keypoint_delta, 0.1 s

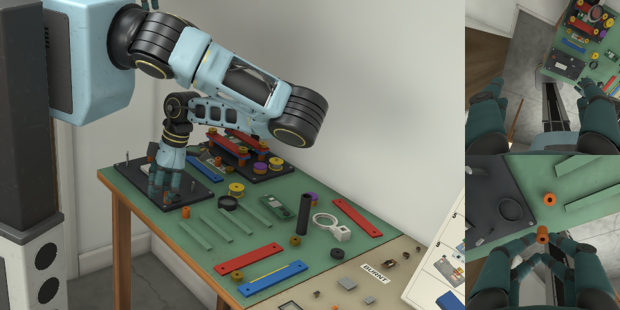R -113 694 1159, -21 98 -5, 26 0 -97, 12, tips 19 -14 130, 19 14 130, -19 4 130, -19 -8 130. L -231 320 1449, 0 100 0, 86 0 -50, 112, tips 19 66 131, 19 -66 131, -19 -66 131, -19 66 131. Base. Camera 759, 4 45 89, 100 -8 0

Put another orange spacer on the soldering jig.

R465467559503501488497501512t500507498i500488496m500490495r500511495 L500500501500500499500501499 B500500500
